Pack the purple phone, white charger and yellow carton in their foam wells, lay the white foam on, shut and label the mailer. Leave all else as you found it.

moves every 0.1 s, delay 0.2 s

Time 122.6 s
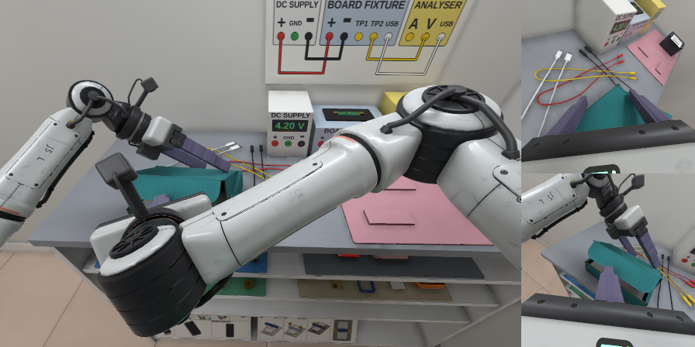C541 R455579329463553576590500544000e547532311 L473589365568570519566452442100e403569286

R502504508
R501501504
hold
hold
R503502504 L500503499501501501500
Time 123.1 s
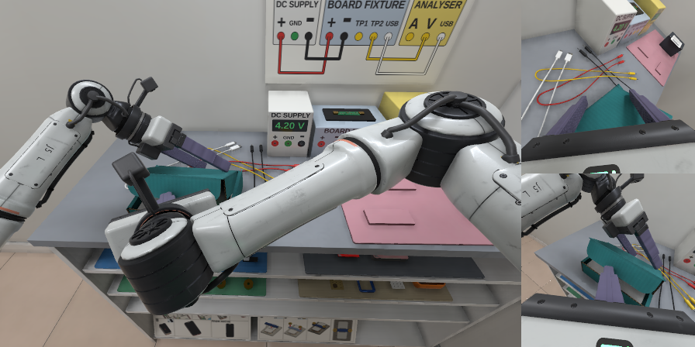C541 R455582333463553576590500544000e549534311 L473589365568570519566452442100e403569286

R505504506500501500500 L500503498501502501500
R505507506499501500500 L500504498502503502500
R504510505498501499500 L500504497503504503500
R504511504497501498500 L499505497503505503500
R503510502496501498500 L499505497503505502500
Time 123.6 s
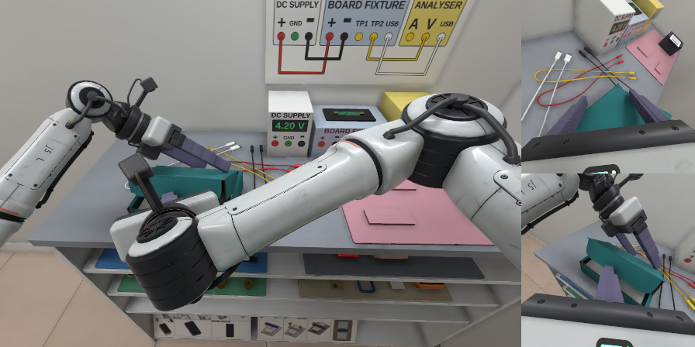C541 R456584334462554576590501544000e550535311 L473589365569570520565453440100e403569286

R503510502495501497500 L499505497503504502500
R503509503494501496500 L499504497503503502500
R503508503492501496500 L499504497502503502500
R503506504491501495500 L499504498501502502500
R503505504490501494500 L499504498501502501500
